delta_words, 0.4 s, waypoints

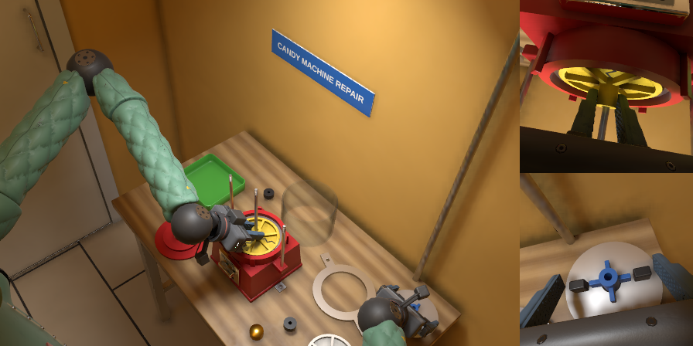R 376 1087 588, 59 65 48, 63 0 -78, 109. L -5 982 734, 65 65 40, -52 -1 86, 23. Base. Camera 1121, 0 73 69, 100 -1 0

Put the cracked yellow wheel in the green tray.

R left 29 up 42 near 16 ccw 3 L up 62 tipaway 0 close 12 B500500500
